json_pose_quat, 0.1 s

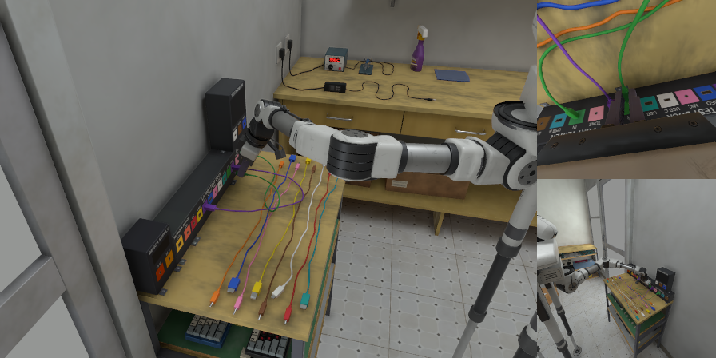R 909 -113 58, 40 1 -92, -1 100 0, 10. Base. Camera 525 847 721, 25 -79 -56, -96 -29 -2
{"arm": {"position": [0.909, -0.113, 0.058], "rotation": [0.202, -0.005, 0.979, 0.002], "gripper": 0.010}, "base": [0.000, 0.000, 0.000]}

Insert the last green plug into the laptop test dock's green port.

{"arm": {"position": [0.912, -0.112, 0.058], "rotation": [0.203, -0.003, 0.979, 0.000], "gripper": 0.000}}
